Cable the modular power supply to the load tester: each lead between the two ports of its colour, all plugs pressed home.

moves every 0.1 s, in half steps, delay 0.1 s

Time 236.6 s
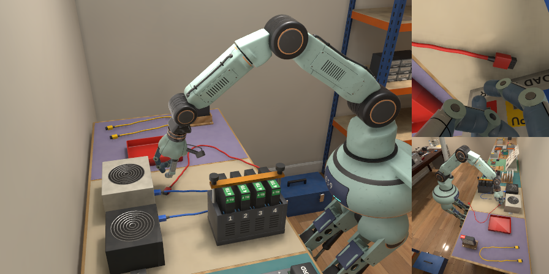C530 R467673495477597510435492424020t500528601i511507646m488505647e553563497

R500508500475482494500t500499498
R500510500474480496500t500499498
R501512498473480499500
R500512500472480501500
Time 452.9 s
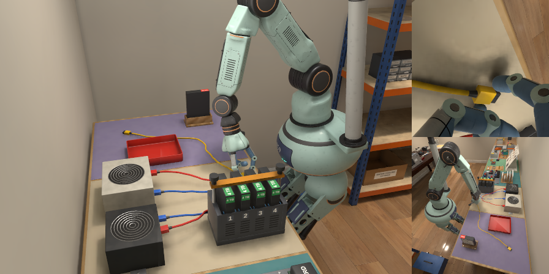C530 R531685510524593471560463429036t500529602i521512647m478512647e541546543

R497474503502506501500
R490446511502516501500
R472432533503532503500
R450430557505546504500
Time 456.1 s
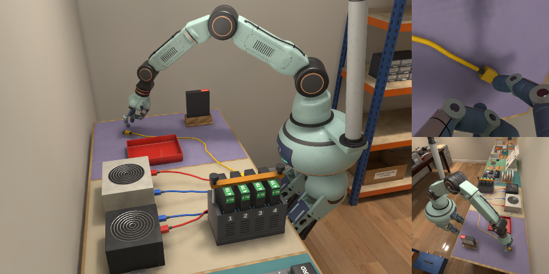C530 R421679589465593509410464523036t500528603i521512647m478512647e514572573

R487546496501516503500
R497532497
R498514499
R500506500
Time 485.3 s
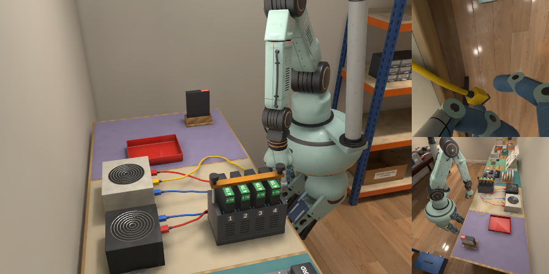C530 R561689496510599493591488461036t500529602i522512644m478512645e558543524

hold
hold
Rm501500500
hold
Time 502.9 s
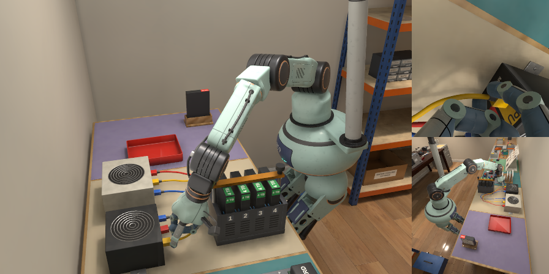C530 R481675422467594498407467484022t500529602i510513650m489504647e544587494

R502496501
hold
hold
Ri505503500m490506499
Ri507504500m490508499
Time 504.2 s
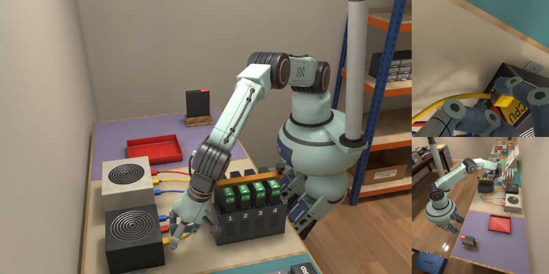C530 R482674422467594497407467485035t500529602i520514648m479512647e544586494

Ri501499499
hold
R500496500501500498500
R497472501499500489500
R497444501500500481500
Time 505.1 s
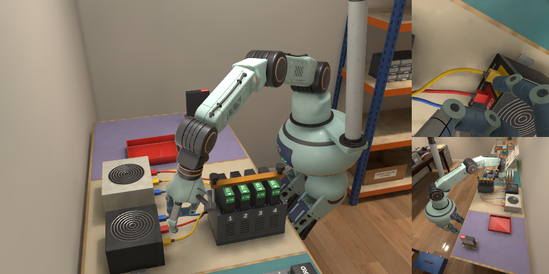C530 R482654423483598497403482483035t500529602i521513647m479512647e542584497

R518390516501496496500
R528398518501496498500
R547424524500498506500
R562450529498498514500
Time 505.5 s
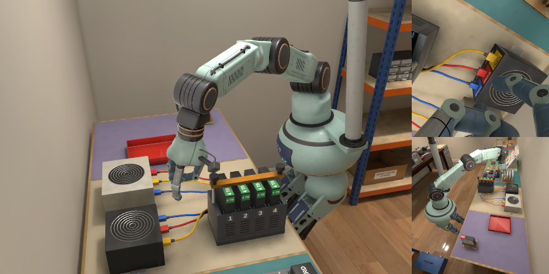C530 R487632426484599496403483480035t500529602i521513647m479512647e547569502

R579464534496498518500
R594474541496500520500
R601484544497500522500
R608488544496500524500
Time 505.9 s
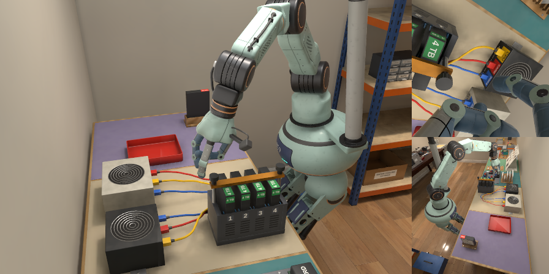C530 R505624434469595493407469480035t500529602i521513647m479512647e562545518

R609496540496500524500
R607504539496500520500
R581506529498500512500
R537504514501500504500
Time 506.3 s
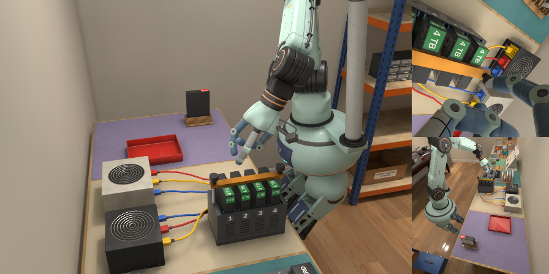C530 R527623443453588489414452481035t500529602i521513647m479512647e573535529

R508504502
hold
hold
B497500500
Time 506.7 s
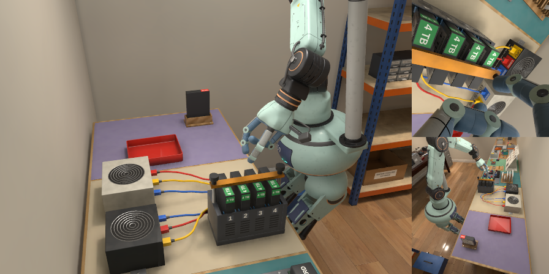C530 R530624444453587489415451481035t500529602i521513647m479512647e574535529

B486500500
B472500500
B458500500
B447500500
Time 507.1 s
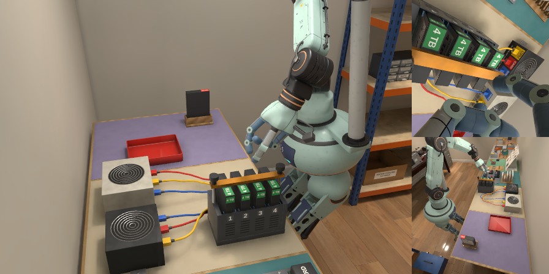C530 R537624445453588490414452481035t500529602i521513647m479512647e584535531

B444500499
B445500499
B450500500
B461500500
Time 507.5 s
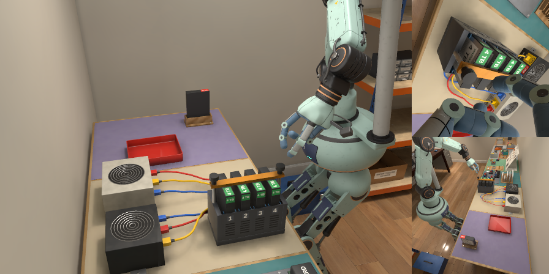C530 R561624451453587490415452481035t500529602i521513647m479512647e608535536

B475500500
B490500500
hold
hold
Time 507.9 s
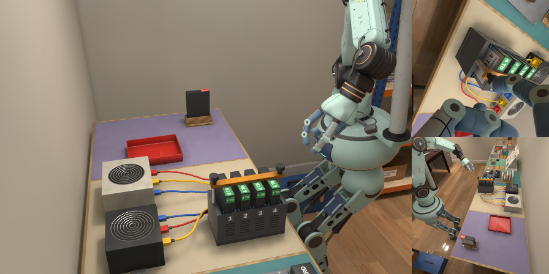C530 R571624452452587490415451481035t500529602i521513647m479512647e614535537

hold
hold
hold
hold
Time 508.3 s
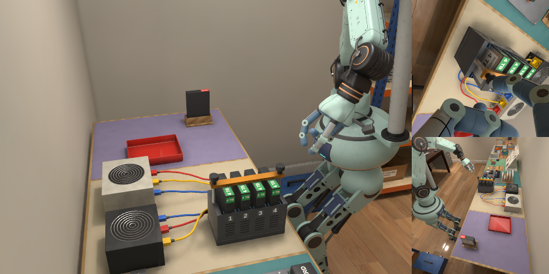C530 R570624452453587490415452481035t500529602i521513647m479512647e614535537

R497526503499500504500
R496552505497500510500
R494576506498498514500
R493590508497498516500
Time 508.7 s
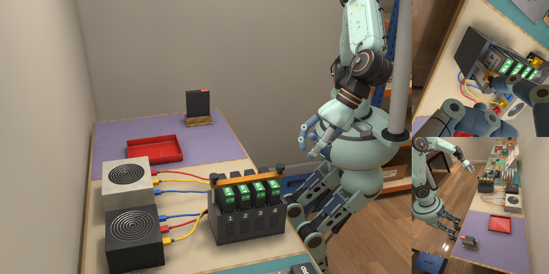C530 R569631453449585488417447482035t500529602i521513647m479512647e613536534

R492596510497498516500
R492594510497498516500
R491596510496500518500
R489594509494500517500
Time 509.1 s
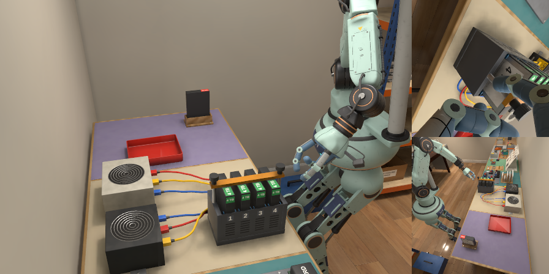C530 R567652455439578486424437482035t500529602i521513647m479512647e611543523

R484590505495498515500
R479578500496500513500
R478562497496500511500
R477546494499500510500
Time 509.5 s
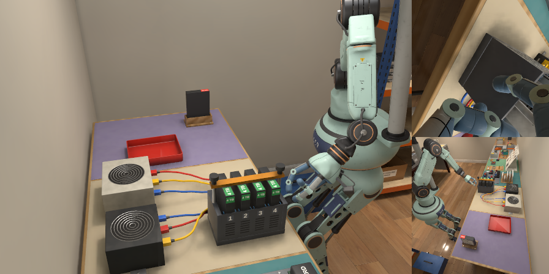C530 R562670455430570484432428484035t500529602i521513647m479512647e608554511

R477526494
R478512495
hold
hold
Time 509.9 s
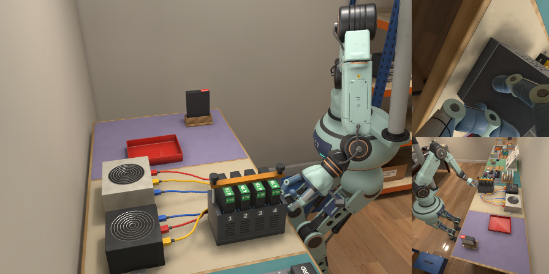C530 R558675454428567484435426485035t500529602i521513647m479512647e606558508

R500498500
hold
hold
hold
R494500498
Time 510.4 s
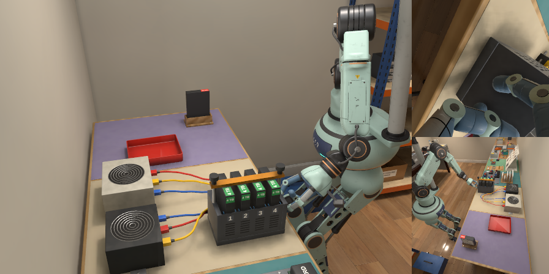C530 R558675454428567483435426485035t500529602i521513647m479512647e606558508

R489500496
R486500498
R486500498
R486500498i501501500m500501500
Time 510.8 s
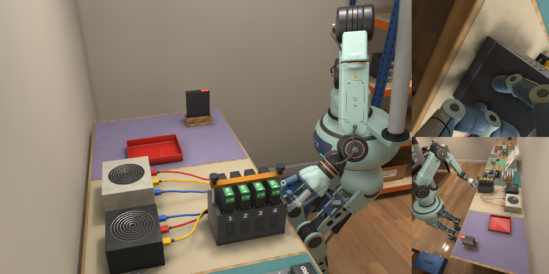C530 R556675453428567483435426484034t500529602i521511646m479511646e605559509

R482502496i502503501m499504501
R480502496i503507502m499508501
R478502495i504512504m498513503
R475502494i505518505m496519504
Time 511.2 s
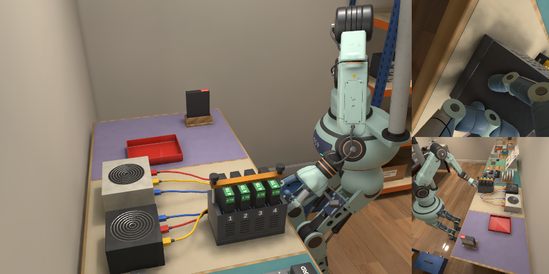C530 R554675453428567483435426484031t500529602i520507644m480506644e604559509

R469504492i505523505m496525505
R463504490i504528504m495528504
R459504489
R453504489497500501500
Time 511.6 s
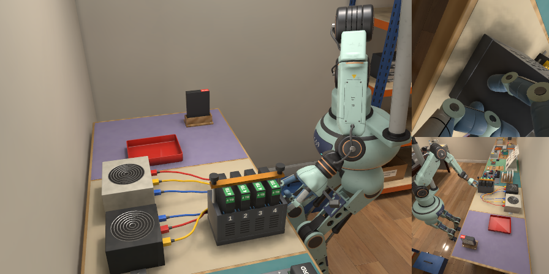C530 R554675453428567483434426484031t500529602i520507645m479506645e603559509

R451504488i503510503m499511503
Ri505516505m498517505
R459504491i507523505m499523505
Ri507529506m497526506
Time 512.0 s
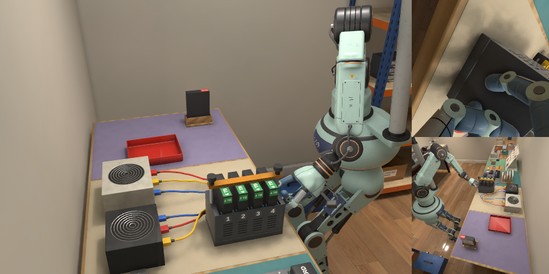C530 R552674452428567483435426485029t500529602i520503643m480502643e602559509

Ri510531505m493529505
R466506493i512532505m490531505
R463504492
R457502490
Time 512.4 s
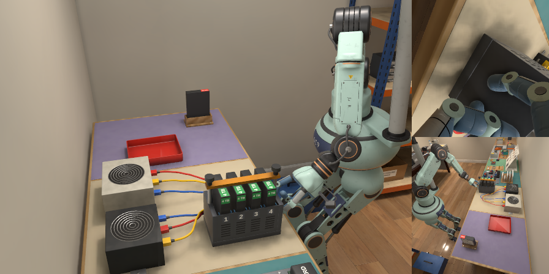C530 R551675452428567483435426484031t500529602i520507645m481507644e602560509

R455502490
R453502489
R451502490
R449502490
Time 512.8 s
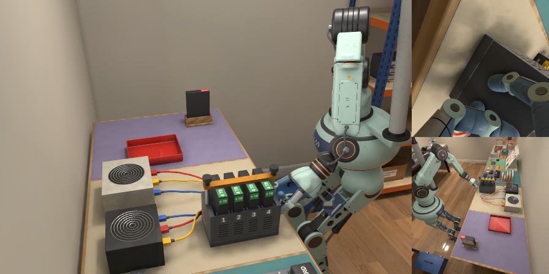C530 R549675452428567483435426484031t500529602i520507644m481506644e601560509

R451502490
R453504491
R454504491
Ri502511504m496513505
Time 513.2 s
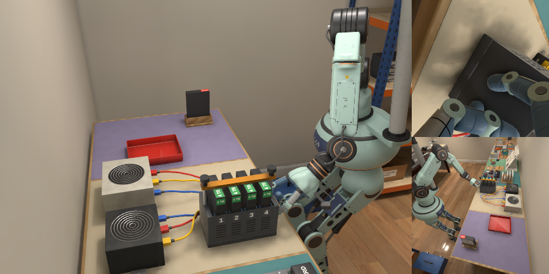C530 R548675451428567483435426484030t500529602i520506644m481506644e600560509

Ri503517505m493519506
Ri502522505m494524505
Ri503526505m492530505
R470506495i505528505m488532505
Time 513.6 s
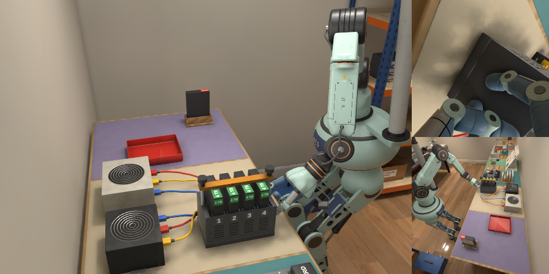C530 R546674451428567482435426484030t500529602i520505644m481505644e600561509

Ri507529504m486533504
hold
R473500498
R493492502502500494500
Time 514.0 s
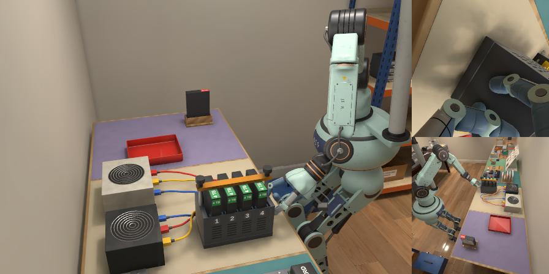C530 R546675451428567483434426484033t500529602i519511645m480511645e600561509

R518484510502500486500
R536472526506498477500i503496500m500496501
R543464543508496469500i501481498m505481499
R533458553510496461500i498480498m510470496
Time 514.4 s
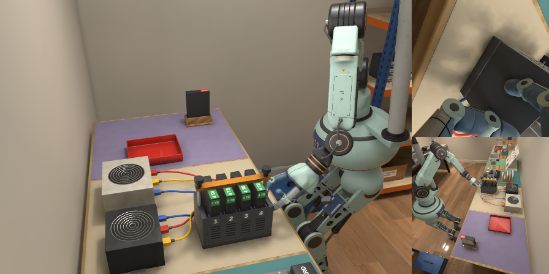C530 R551672455438577484426436481049t500529602i524522648m473524649e602552517

R516456556511496459500i497494499m508481496
R499456554511496459500i498503500
R488454555511494459500
R478450554510490463500
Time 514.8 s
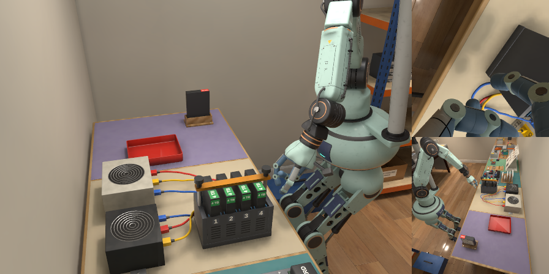C530 R555663468463592490411462474031t500529602i522510647m482499645e600542532

R469446555508488469500i500501500
R454442552504482482500
R441442544498476499500
R433442539496472507500
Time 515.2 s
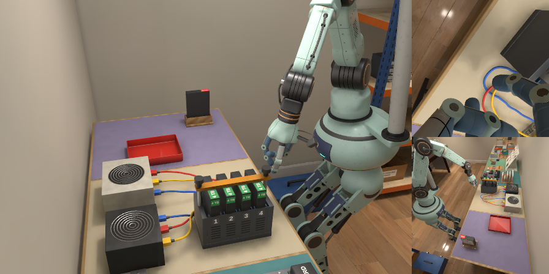C530 R548651479481598490410479462031t500529602i522512647m482499644e599538543

R429444536494472511500
R426446535492472510500
R426446535492472510500
R425444537494472511500
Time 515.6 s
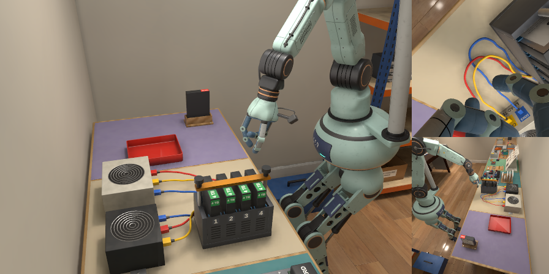C530 R532639486478595480421471446031t500529602i522512647m482499644e599535552

R426444535494472511500
R426446533494472511500
R426448533494474511500
R434452529494476511500
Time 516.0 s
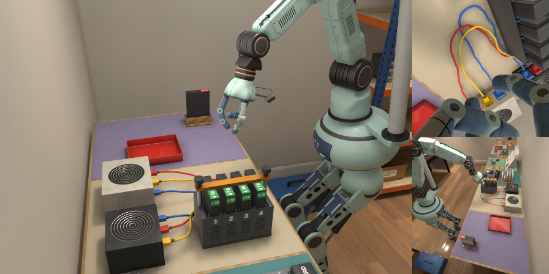C530 R516627493476593471437462432031t500529602i522512647m482499644e597535556

R443458526495478509500
R455468521496482507500
R465476516496488505500
R479486508499494504500
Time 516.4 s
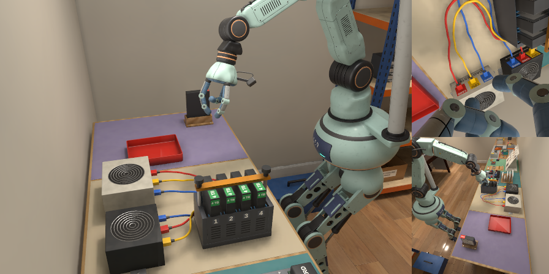C530 R504618498476590463450456426031t500529602i522512647m482499644e593536558

hold
hold
hold
hold
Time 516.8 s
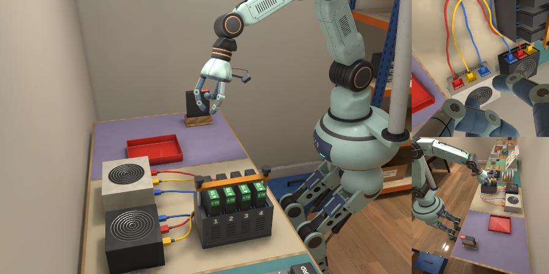C530 R502617499475589463451455425031t500529602i522512647m482499644e593536558

hold
hold
hold
hold
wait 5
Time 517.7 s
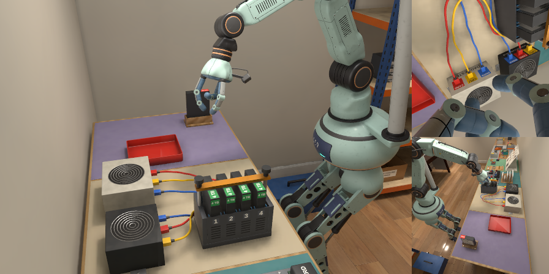C530 R502617499475589463451455425031t500529602i522512647m482499644e593536558

hold
hold
hold
hold
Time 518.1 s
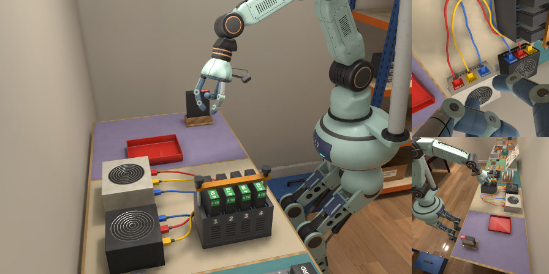C530 R502617499475589463451455425031t500529602i522512647m482499644e593536558

done
